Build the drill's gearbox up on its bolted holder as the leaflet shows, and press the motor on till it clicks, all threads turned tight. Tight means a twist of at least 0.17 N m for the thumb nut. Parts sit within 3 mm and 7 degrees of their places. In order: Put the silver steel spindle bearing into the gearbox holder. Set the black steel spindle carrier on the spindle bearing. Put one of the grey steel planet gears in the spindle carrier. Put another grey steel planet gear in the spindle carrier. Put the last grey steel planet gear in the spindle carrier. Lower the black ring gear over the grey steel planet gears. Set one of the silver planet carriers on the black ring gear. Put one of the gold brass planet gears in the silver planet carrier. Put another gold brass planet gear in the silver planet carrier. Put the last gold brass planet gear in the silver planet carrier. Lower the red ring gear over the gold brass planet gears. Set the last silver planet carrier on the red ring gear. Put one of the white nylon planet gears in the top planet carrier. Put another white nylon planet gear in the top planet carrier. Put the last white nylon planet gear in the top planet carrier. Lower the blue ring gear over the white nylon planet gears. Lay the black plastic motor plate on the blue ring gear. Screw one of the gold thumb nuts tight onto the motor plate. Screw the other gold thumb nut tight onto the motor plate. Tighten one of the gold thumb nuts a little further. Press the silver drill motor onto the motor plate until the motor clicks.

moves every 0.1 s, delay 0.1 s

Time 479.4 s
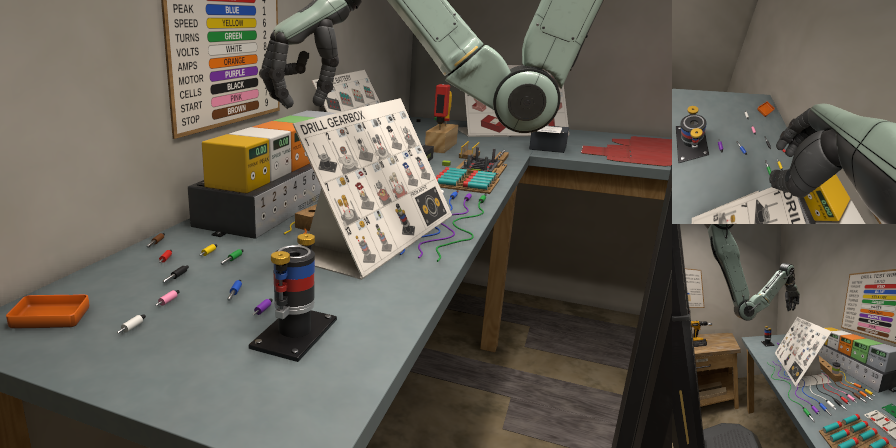C520 R488531494500600500403500477034t519530649i531583650m508583649r487548580e579531489

B500500443
B499500442
R501500500 B499500445
B499500449
B499500457
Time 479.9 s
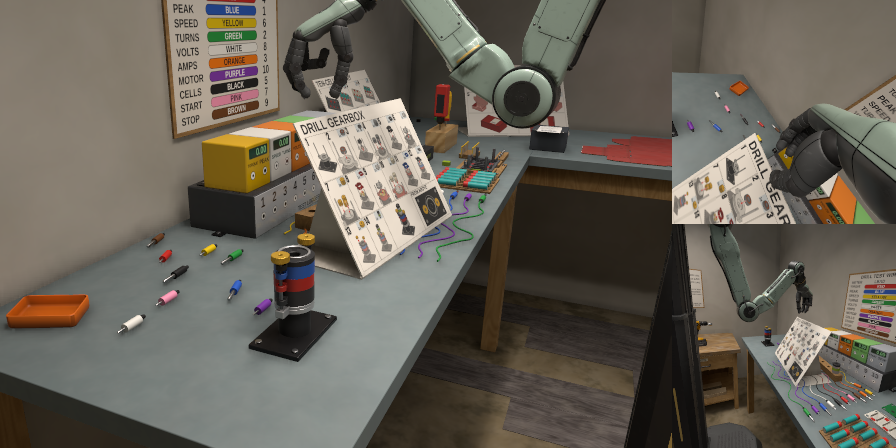C520 R496531526500600500400500500034t519530649i531583650m508583649r487548580e584531501

B500500467
R499500499 B500500478
B500500490
R499500499 B505500490
B514500479
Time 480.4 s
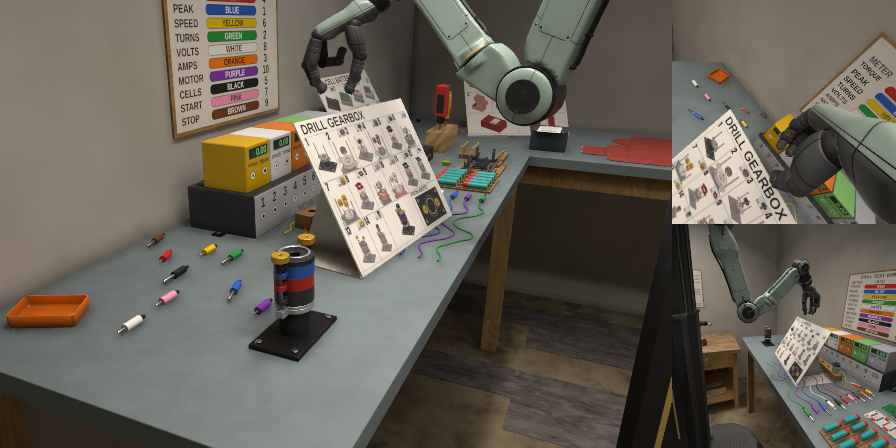C520 R501531538500600500400500509034t519530649i531583650m508583649r487548580e586531504

B522499469
B526499467
B523500474
B514500485
hold
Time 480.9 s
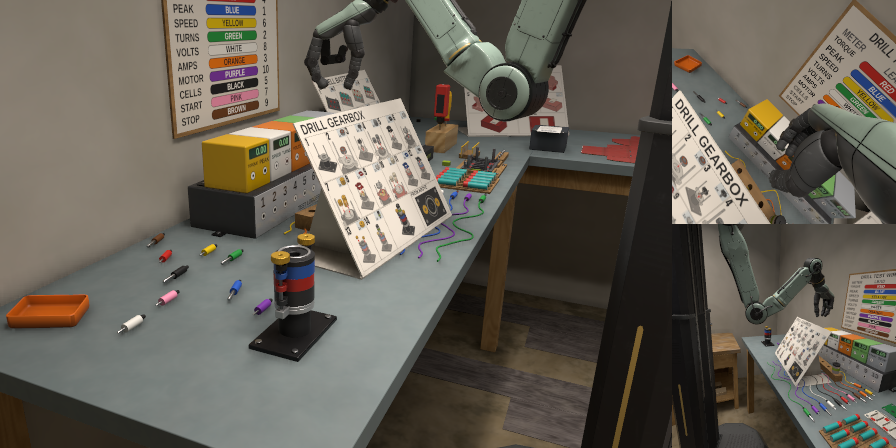C520 R501532560500600500402500521034t519530649i531583650m508583649r487548580e581531515

hold
hold
hold
hold
hold
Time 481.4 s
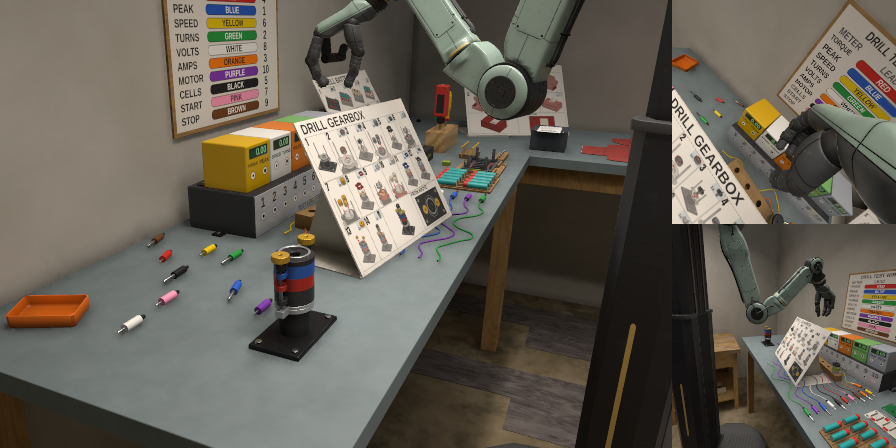C520 R501531560500600500402500521034t519530649i531583650m508583649r487548580e581531516

hold
hold
R499505508t500496500i500504500m500504500
R497512519t500492500i500507500m500507500
R497519528500498500500t500491500i500508500m500508500
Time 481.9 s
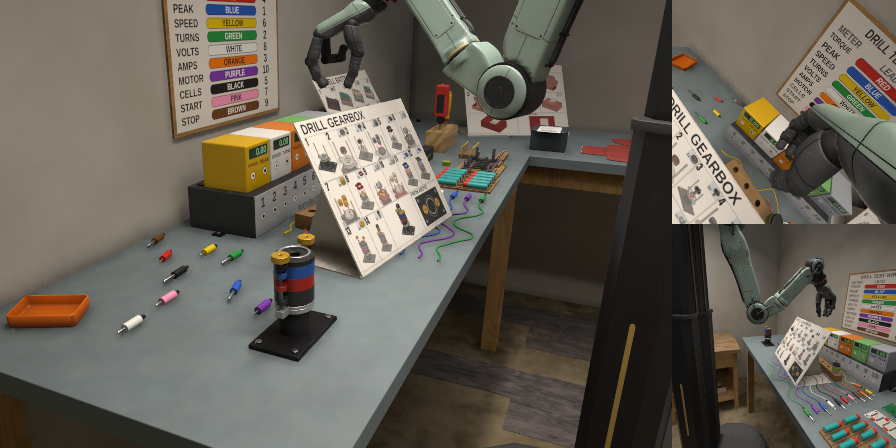C520 R501533563500600500402500522037t519528649i531585650m508585649r487548580e581530518

R499524533500496500500m500505501
R504526534500492500500
R508527533501488501500
R510524527501485501500
R510519520500484500500
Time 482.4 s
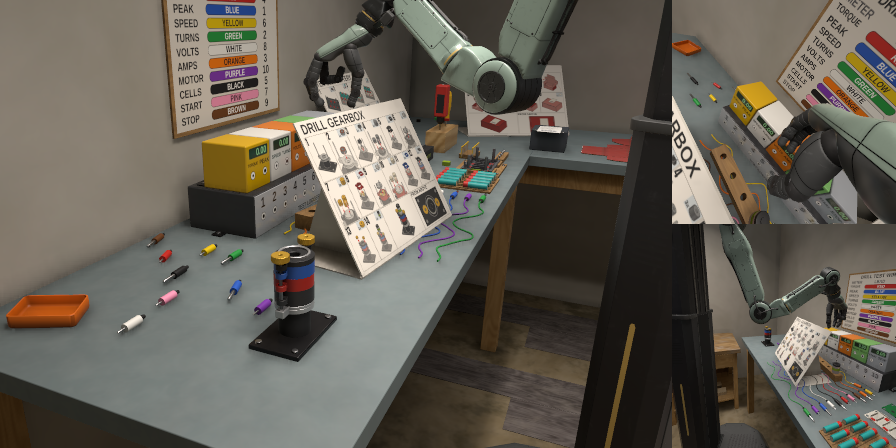C520 R502545579500600500400500509051t519521649i531591650m508591650r487548580e581529524

R509515515500483500500
R509513512501483500500
R509512510501484500500
R508510509500484500500
R508510508500484500500
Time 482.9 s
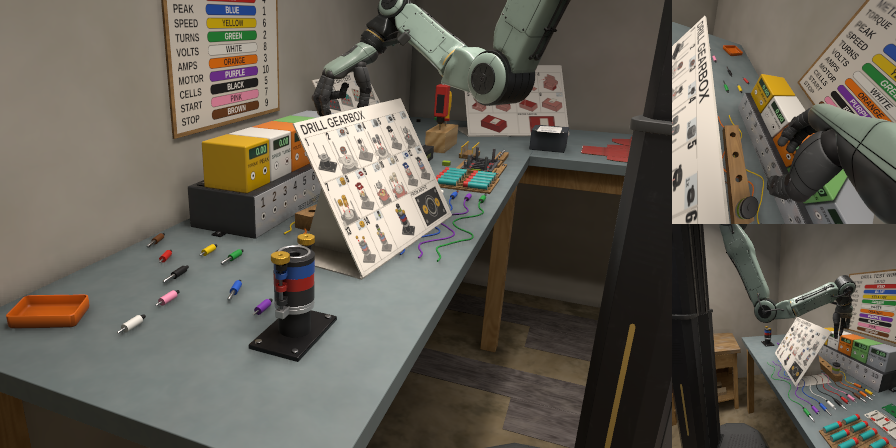C520 R507554588500600500403500477052t519521649i531591650m508591650r487548580e580526532

R508510508500483500500
R508509507500483500500
R507508506500484500500
R507508505500484499500
R507508505500483499500
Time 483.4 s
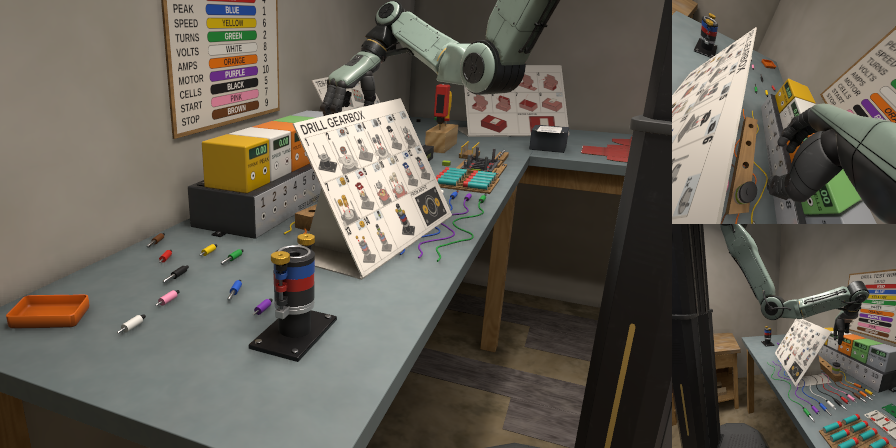C520 R511560592499600500415499447052t519521649i531592650m508591650r487548580e577522540

R507508505500483500500
R507508504500484500500
R507508504500484500500
R507509503500484499500
R506510503501485499500
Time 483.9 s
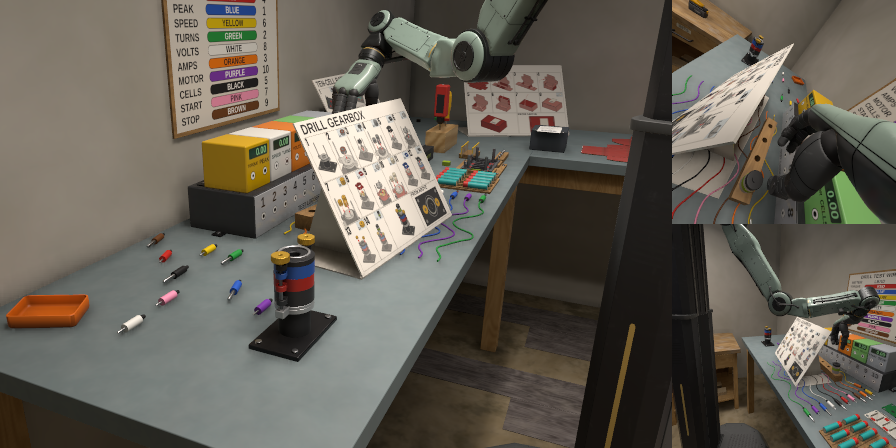C520 R515565595499600500437499422052t519521649i531592650m508591650r487548580e574517548

R504512503501487500500
R503518502500493500500
R501523500
R500522500
R500518500
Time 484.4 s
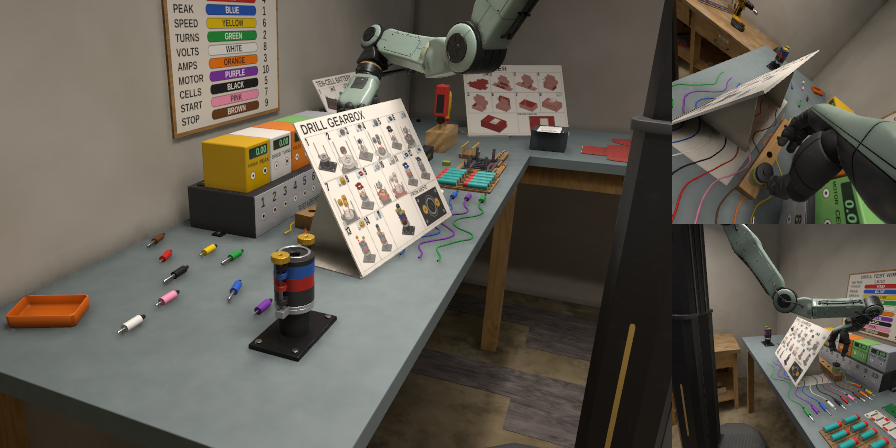C520 R517575596500600500452500412052t519521649i531592650m508591650r487548580e571514551

R500510500
hold
hold
hold
R499507501500499500500
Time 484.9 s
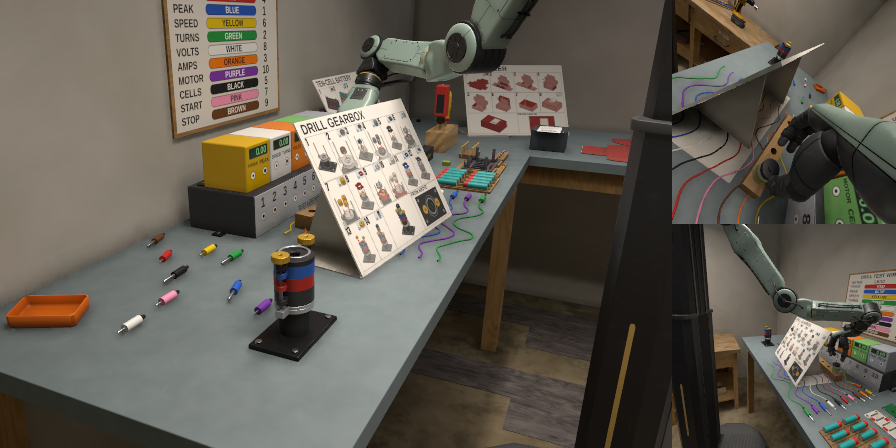C520 R517579596500600500452500412052t519521649i531592650m508591650r487548580e571514551

R498514501500499499500
R498516501
R499515500
R500514500
R501513500
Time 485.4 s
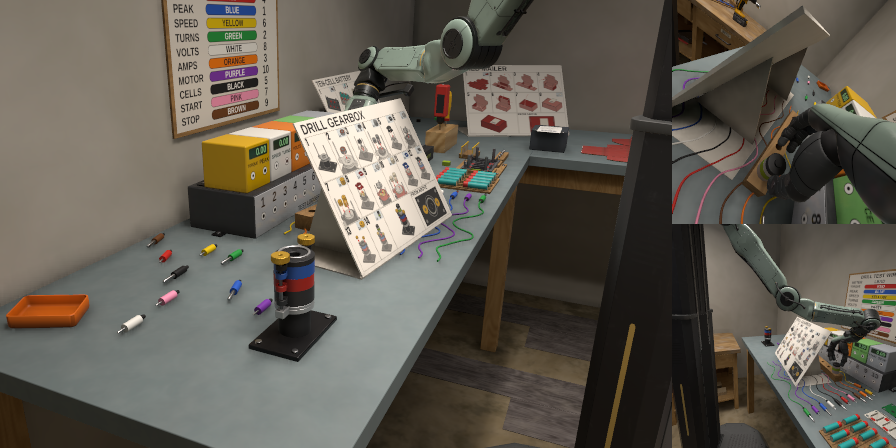C520 R517587596501600500453500412052t519521649i531592650m508591650r487548580e569512553

R501512500
R500512500
R500507500
hold
hold
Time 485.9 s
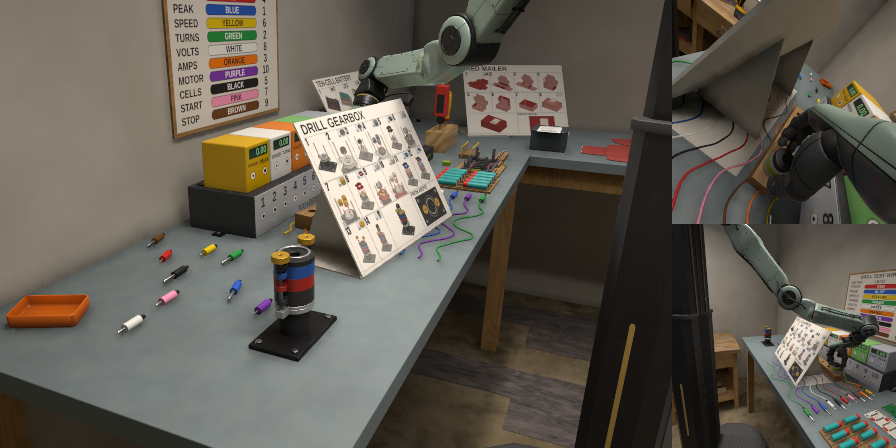C520 R517592596500600500453500412052t519521649i531592650m508591650r487548580e569511555

hold
Rt500503500i500499500m500498500
Rt500506500i500495500m500494500
Rt500509500i500492500m500491500
Rt500511500i500490500m500489500
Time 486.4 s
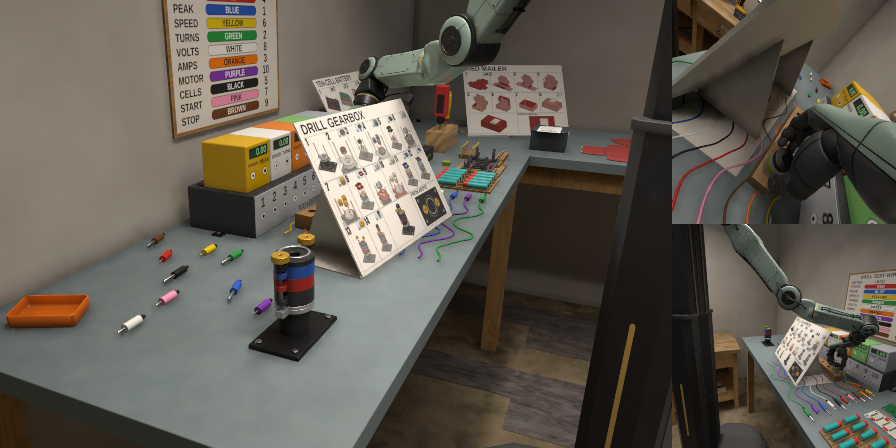C520 R517592596500600500453500412041t519526649i531587650m508586650r487548580e569511554

Rt500511500i500489500m500489500
Rt500498500i500489500m500489500
Rt500501499i500498500m500498499
Rt502517496i499496498m500493496r500501498
Rt504535489i498492496m499489493r500500496
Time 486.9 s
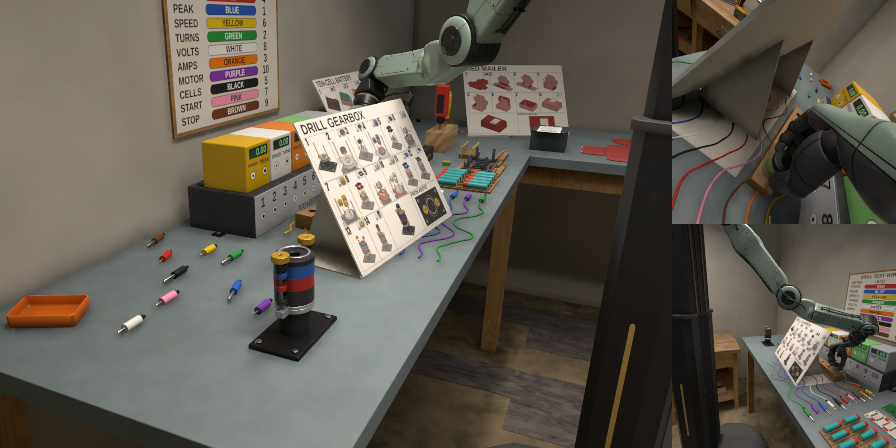C520 R517591596500600500453500412032t519527649i531578650m508578651r487548580e569511554

R500500500t505543484i498485494m499482491
Rt504539485i498483494r500500496
Ri498481494m500479491r500500497
R499500499r500500497
R495500496r500500497
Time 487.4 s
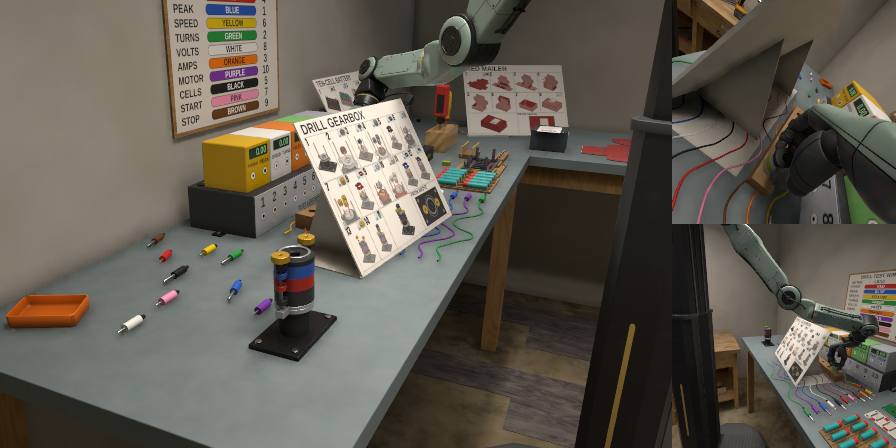C520 R517592596500600500453500412028t520532648i531580649m508580650r487548574e569511554

R490500492
R488500489t503538485r500501497
R487500489
R485500491r500501497
R484500494
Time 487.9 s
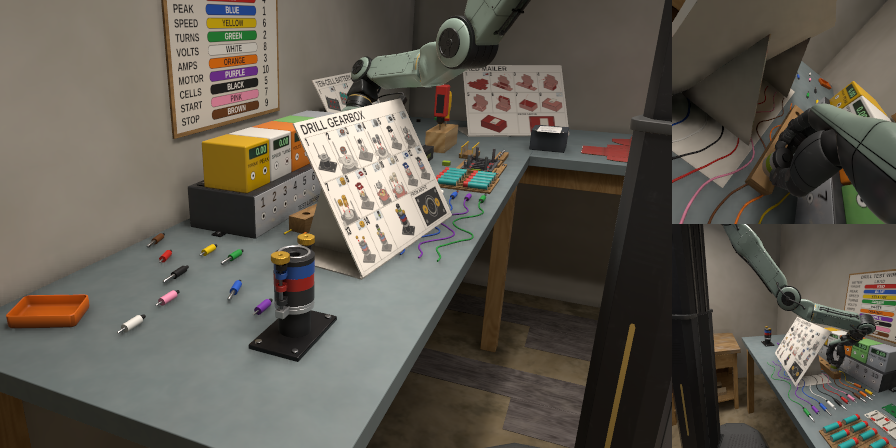C520 R511592592501600500453501412028t520532648i532579649m509580650r487549570e567512552

R485500498
R485500500r500502499
R485500503
R487500503
R492500502
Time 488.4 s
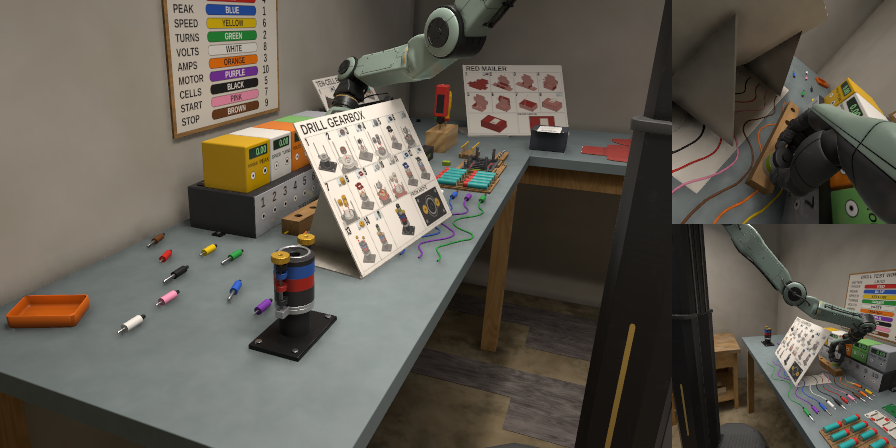C520 R503592591501600500453501412028t520532648i532579649m509580650r487551568e561507555

hold
R499500500
hold
R500499500
R500493500
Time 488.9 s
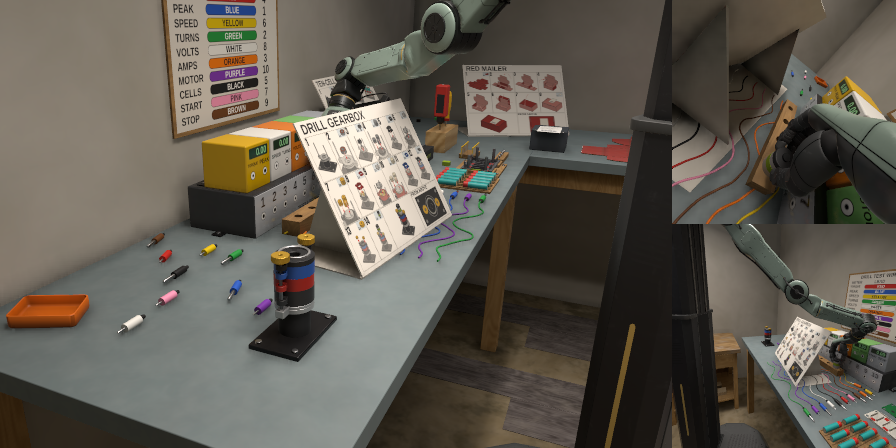C520 R502592592500600500453500412028t520532648i532579649m509580650r487552568e559505556

R500487500
R500484500
R500482499
R499478499
R497474498500501500500
